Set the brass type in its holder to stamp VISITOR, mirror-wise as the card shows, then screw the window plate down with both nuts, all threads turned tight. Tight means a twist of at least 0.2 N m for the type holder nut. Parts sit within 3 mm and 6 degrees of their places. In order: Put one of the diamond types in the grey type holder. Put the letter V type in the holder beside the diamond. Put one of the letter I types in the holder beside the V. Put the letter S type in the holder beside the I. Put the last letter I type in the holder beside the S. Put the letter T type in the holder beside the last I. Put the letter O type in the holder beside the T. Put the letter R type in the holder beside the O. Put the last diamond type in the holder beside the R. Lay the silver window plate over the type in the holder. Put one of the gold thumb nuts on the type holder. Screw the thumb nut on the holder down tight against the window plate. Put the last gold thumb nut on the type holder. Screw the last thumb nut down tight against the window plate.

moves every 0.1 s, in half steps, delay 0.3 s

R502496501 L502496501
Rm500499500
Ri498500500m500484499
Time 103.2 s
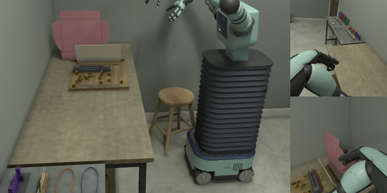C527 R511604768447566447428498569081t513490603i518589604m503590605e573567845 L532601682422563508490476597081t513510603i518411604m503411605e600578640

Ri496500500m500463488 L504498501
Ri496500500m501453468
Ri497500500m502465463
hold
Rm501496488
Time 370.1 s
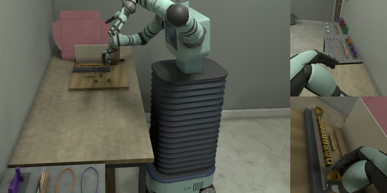C527 R440700751500600500425500566020t514523605i518555605m503555606e497671798 L461601610422563495475476594081t513510603i518411604m503411605e535578578

R503498501500450500500t500497500i500503500m500503500
R503498501500424500500i500502500
R503496501500404500500
R502494499498394501500t499500500i499500500
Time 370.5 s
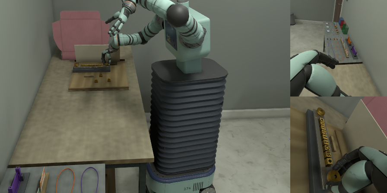C527 R440700751500600500419500559024t513521605i519557605m503558606e497668801 L461601610422563495475476594081t513510603i518411604m503411605e535578578

R502496499497392499500
R504498500499392498500
R503496501498394501500
R498496501498414501500m500501500
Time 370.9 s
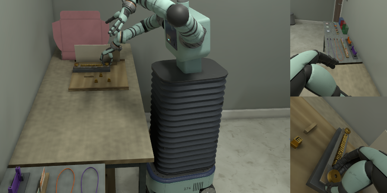C527 R440700751500600501400500495028t513519605i518559605m503560606e502650816 L461601610422563495475476594081t513510603i518411604m503411605e535578578

R497496502498438501500t500504500i500497500m500499500
R498496501497466499500t500506500i500495500
R500496500498488501500t500506500i500495500
Rt500502500i500499500m500499500
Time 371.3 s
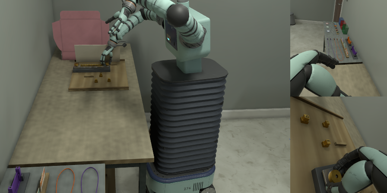C527 R440700751500600501426501433027t513519605i518559605m503559606e500631821 L461601610422563495475476594081t513510603i518411604m503411605e534578578

Rt501512496i500493498m500495498
Rt502523491i499486495m500492497
Rt503529487i499481493m500490496
Rm500493497
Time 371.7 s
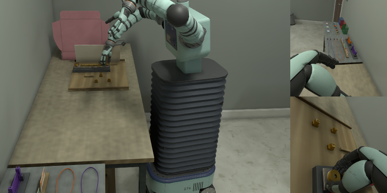C527 R440700752499600500443500418023t513522605i518556606m503558606e499629821 L461601610422563495475476594081t513510603i518411604m503411605e535578578

R502496499500504500500i499481493m501492497
R502496499500514500500
R502496499500528500500
R502496499500542500500
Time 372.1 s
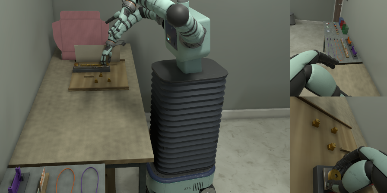C527 R440701752499600500443500418017t513525604i518555605m503555604e499629821 L461601610422563495475476594081t513510603i518411604m503411605e534578578

R500496500500554500500
R500496500500558500500
R500496500500560500500t508528488
R500496500500560500500t509525490i500483494m500494498
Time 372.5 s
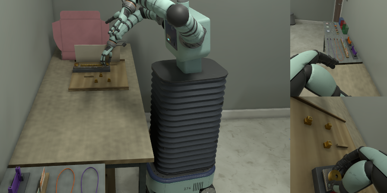C527 R440701751500600500431500428017t511525604i518555605m504555604e500631821 L461601610422563495475476594081t513510603i518411604m503411605e534578578

R502496499500560500500t511527489i499482493m500493498
R502496499500560500500
R502496499500558500500t513527489
R502496499501548502500t513527488
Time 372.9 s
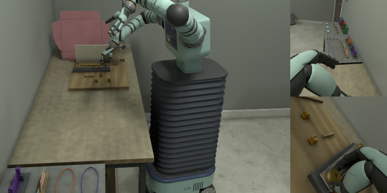C527 R440701752500600500405500469015t507526603i518554605m504554604e502641820 L461601610422563495475476594081t513510603i518411604m503411605e534578578

R502496499501536502500
R503496498500520500500
Rt512528488m500495498
hold
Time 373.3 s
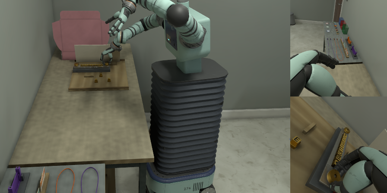C527 R440701752499600500401499511015t508525604i517554605m504553604e501652815 L461601610422563495475476594081t513510603i518411604m503411605e534578578

Rt514528488i500481493
R502496499502502499500
R502496499500514500500
R502496499500528500500
R501496497500532500500
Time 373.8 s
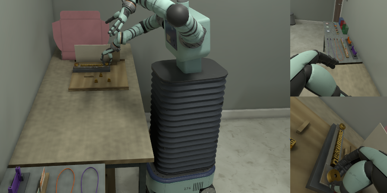C527 R440701752499600500402499519015t508526604i517554605m503553604e500654813 L461601610422563495475476594081t513510603i518411604m503411605e535578578

R501496497500530500500
R501496497500520500500t515528487i498481492
hold
hold
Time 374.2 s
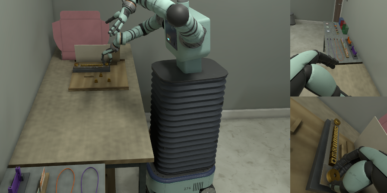C527 R440701752499600500406499534015t508526604i519554605m503553604e499658810 L461601610422563495475476594081t513510603i518411604m503411605e534578578

R501496497500516500500t517528487
R501496497500528500500
R501496497500532500500
R499496498500532500500
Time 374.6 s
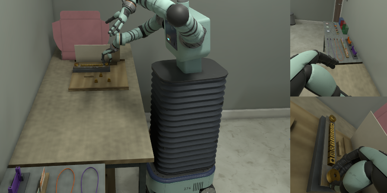C527 R440701752499600500409499542015t508526604i519554605m503552604e498661808 L461601610422563495475476594081t513510603i518411604m503411605e534578578

R499496498500520500500t518528486i498480491m500496498
hold
hold
R499494498t513522491i498485494m500498499
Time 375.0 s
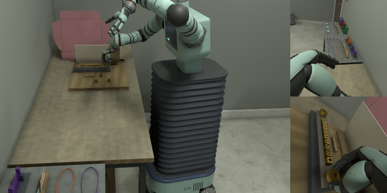C527 R440701752499600500420499560015t508526604i519554605m503552604e497667802 L461601610422563495475476594081t513510603i518411604m503411605e534578578

Rt505508499i499495499m500499500
R499492498t500499500i499500500m500501500
R501492497500498500500t501499500i500501500m500502500
R501494497500476500500t501499500i500502500m500502500
R501496497500448500500t502499500i500502500m500502500
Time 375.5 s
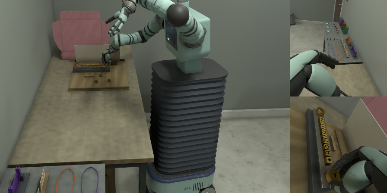C527 R440700752499600500422499562015t508526604i519555605m503552604e496668801 L461601610422563495475476594081t513510603i518411604m503411605e534578578

R502498499499420498500t502495500i500504500m500504500
R502498499499400498500t504495500i499503500m501505501
R503498501500408500500t504497500i499501500
R503498501498432501500t504504500i499497500m500499501
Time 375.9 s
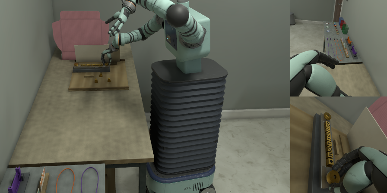C527 R439700751499600500411499546021t507522604i519557605m503554604e497663806 L461601610422563495475476594081t513510603i518411604m503411605e535578578

R502498499498462501500t502506500i499495500m500496500
Rm500495500
Rt501499500i500495500m500495500
Ri501500500m500495500
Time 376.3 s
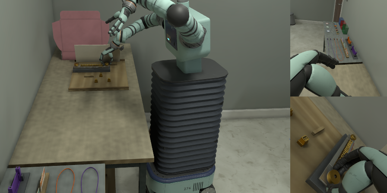C527 R440700751500600500401500483027t511519604i518559605m504559605e502646818 L461601610422563495475476594081t513510603i518411604m503411605e535578578

Rt501507499i500496499m500499500
Rt502522494i499488496m500496498
Rt502527490i499484494m500493496
Rt502525491
Ri499483494m501491496
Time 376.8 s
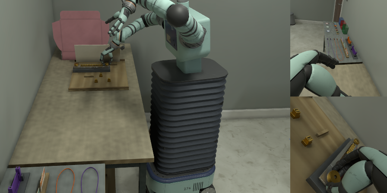C527 R439700751500600500402500478021t513521604i518555605m503553606e503645819 L461601610422563495475476594081t513510603i518411604m503411605e534578578

R501496502500502500500
R501496502500514500500
R503496501500528500500t502526489m500491496
R503496501500542500500t502529487i498481492m500489496
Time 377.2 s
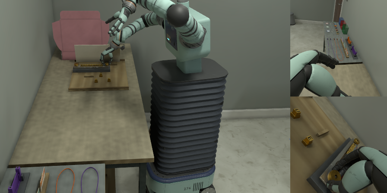C527 R440700751500600500402500478017t513524604i518553605m503553605e503645819 L461601610422563495475476594081t513510603i518411604m503411605e535578578

R501498502500550500500t504530486i498480491m500488495
R501498502501546502500t506533484i499478490m501486494
R501496506503536501500
R503496508502520499500t510533484i501480491
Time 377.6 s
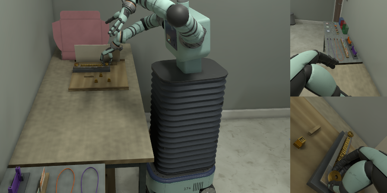C527 R440700751500600499400500503017t510524604i517553605m503555605e502650816 L461601609422563495475476594081t513510603i518411604m503411605e535578578

Rt512533484
hold
hold
Rt506525490i493486494m500489496
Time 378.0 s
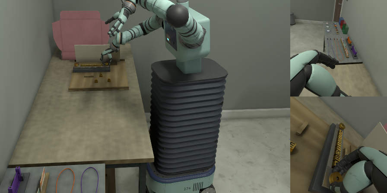C527 R439700751500600500403500524015t507524604i520550604m504555605e500657811 L461601609422563496475476594081t513510603i518411604m503411605e535578578

R500494500t501509498i497495499m500497499
Rt499499500i500499500m500501500
R502494503500498500500t500499500i502500500m501502500
R502494503500480500500t501499499i501501499
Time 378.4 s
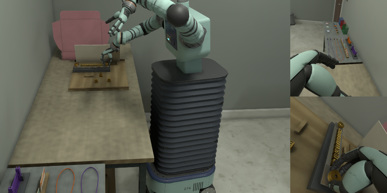C527 R440700751500600500403500524015t510525604i522551605m503554605e500657811 L461601610422563495475476594081t513510603i518411604m503411605e535578578

R503496505500462500500t500499499i501502499m500503499
R504498502500454500500t501496500i500505500m500505500e509450530
R503500501498456501500t502496501i497507501m500503500
R501498502498472501500t502498501i494507500
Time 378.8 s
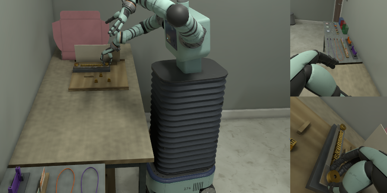C527 R440700752500600500401500514020t510522604i524552605m504556606e500655813 L461601610422563495475476594081t513510603i518411604m503411605e535578578

Ri496503500
R502496499500498500500t501501500i497500500
hold
Rt501500500
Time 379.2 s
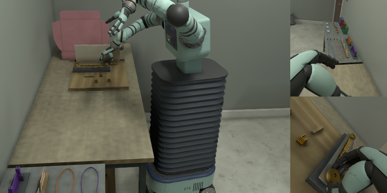C527 R440700752500600500401500488028t511519604i520560605m504559605e502646818 L461601610422563495475476594081t513510603i518411604m503411605e535578578

R501498497t501500500i499500500
R502498496t501503500i499498500m500497500
Rt500505500i499495500m500495500
R502496499m500495500
Rt500504500i500495500m500495500
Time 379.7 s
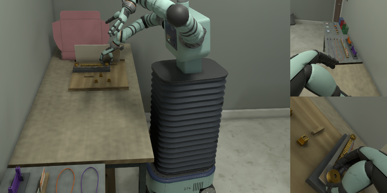C527 R440700752500600500401500488027t512519604i518559605m504559605e502646818 L461601610422563495475476594081t513510603i518411604m503411605e534578578

Rt500499500i500501500
Rt501513496i500492497m500496498
Rt503526490i499483494m500492496
Rt503528489i499482494m500492496
Rt502524491i499485495
Rt502525490i499484494m500491496
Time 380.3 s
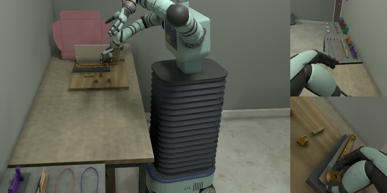C527 R440700752500600500401500488021t513521605i518556606m504554606e502646818 L461601610422563495475476594081t513510603i518411604m503411605e535578578

R500496500500502500500
R500496500500512500500t502526490
R501496502500526500500t503529488i500482493m501490496
R501496502500538500500t504532485i500480491m501489495
R501496502501546502500t505533484i499479491m501488495
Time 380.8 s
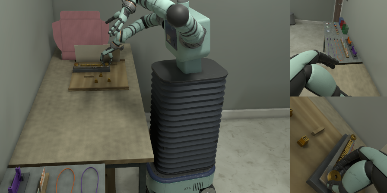C527 R440700751500600500401500490017t513524604i517554605m503554605e502647818 L461601610422563495475476594081t513510603i518411604m503411605e535578578

R501496502501542502500t506531486i497482492m500489495
R500496500500530500500t508531485i497481492
R501496502500516500500t510533484i498480491m501488495
hold
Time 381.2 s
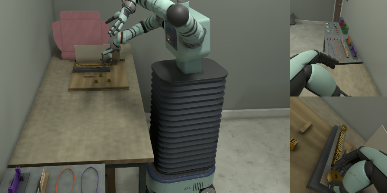C527 R440700751499600500402500519016t509525604i520553605m504553605e500654814 L461601610422563495475476594081t513510603i518411604m503411605e534578578

hold
Rt512533484
Rt510526490i497486494m500491496
Rt503509498i499495499m500497499
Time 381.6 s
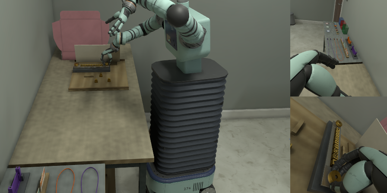C527 R439700751499600500404500529015t507525603i520551604m504554605e499658811 L461601610422563495475476594081t513510603i518411604m503411605e535578578

R502494503500502500500t500499500i500501500m500501500
Rt500499500i500501500m500501500
R503494501500496500500t500499500i500501500m500502500
R502494499502478499500t500499500i500501500m500503500
R502496499500460500500t501496500i500504500m500504500
R503500501500452500500t504496500i498505500
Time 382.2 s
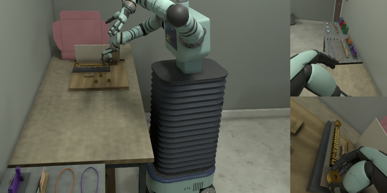C527 R439700752499600500405499530019t507522604i521554605m504555605e499658811 L461601610422563495475476594081t513510603i518411604m503411605e535578578

R503500501500454500500t506504500i497498500m500497500
R503498501500472500500m500495500
R502496499498490501500m500495500
Rt501499500i499500500m500495500
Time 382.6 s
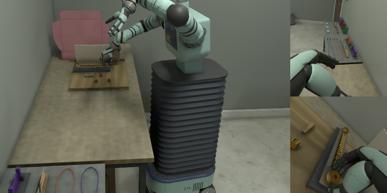C527 R440700751500600500400500504026t508519604i521558605m504558605e501651815 L461601610422563495475476594081t513510603i518411604m503411605e535578578

R502498499500500500500t501510498i499494498m500497499
Rt502522493i499487496m500495497
Rt502523493i499486496m500495497
Rt502520493i500488496
